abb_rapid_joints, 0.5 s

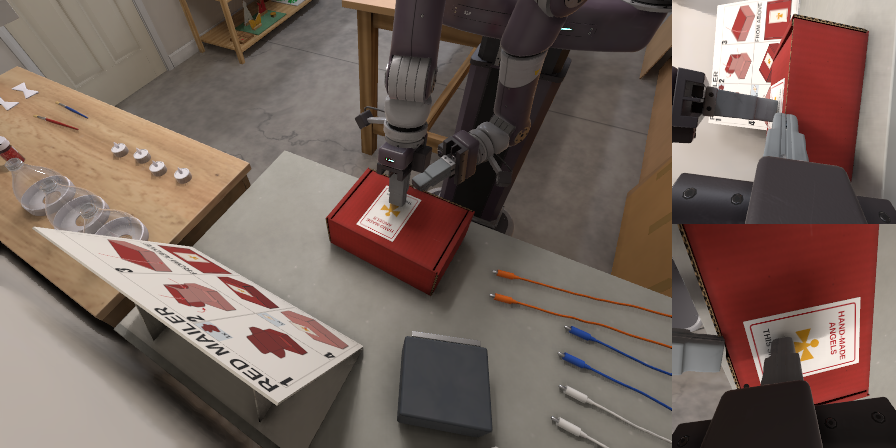R joints -15 50 15 95 4 7 -77, 498 -70 99, 21 6 -98, 98 -4 20, 0. L joints -37 56 70 65 8 -92 -90, 433 -50 87, 87 -47 -15, -12 9 -99, 0. Torso joints 851. Base. Camera 906 90 615, -47 -36 -80, -52 85 -8
T_ROB_R: MoveAbsJ [-15.0,50.3,15.2,94.8,4.2,7.2,-77.4], vmax, fine, tool0;
T_ROB_R: g_MoveTo 0.0;
T_ROB_L: MoveAbsJ [-36.6,55.5,70.4,64.8,7.9,-92.2,-89.6], vmax, fine, tool0;
T_ROB_L: g_MoveTo 0.0;
Set_torso [851.4];
Set_base [0.0,0.0,0.0];

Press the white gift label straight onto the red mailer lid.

T_ROB_R: MoveAbsJ [-15.6,48.8,17.3,97.5,7.7,5.4,-80.1], vmax, fine, tool0;
T_ROB_L: MoveAbsJ [-36.2,55.7,70.0,64.5,7.6,-91.4,-89.6], vmax, fine, tool0;
T_ROB_L: g_MoveTo 5.0;
Set_base [0.0,-0.1,0.0];
